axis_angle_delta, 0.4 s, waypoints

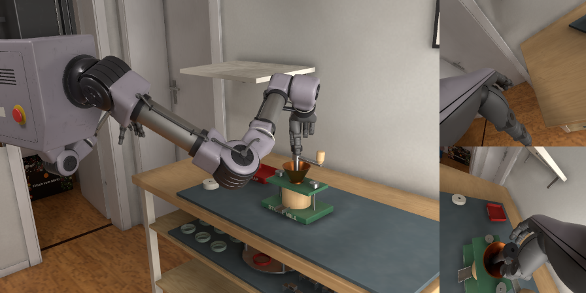R 532 -461 223, 0 0 -100, 87 49 0, 56, tips 15 11 124, 24 82 125, 5 82 125, -11 40 66, -27 38 59. L 555 281 150, 0 0 -100, -100 0 0, 96, tips 15 12 123, 26 -105 124, 5 -106 125, -16 -106 122, -40 -102 103. Base. Camera -636 -1012 641, 77 55 -30, 57 -82 -5

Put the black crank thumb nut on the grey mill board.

right position: 0.0 0.0 0.0; gripper: 3.4; thumb: 0.0 1.3 0.0; index: -0.1 -1.2 0.0; middle: 0.0 -1.2 0.0; ring: 0.0 0.0 0.0; little: 0.0 0.0 0.0
left position: 0.0 0.0 0.0
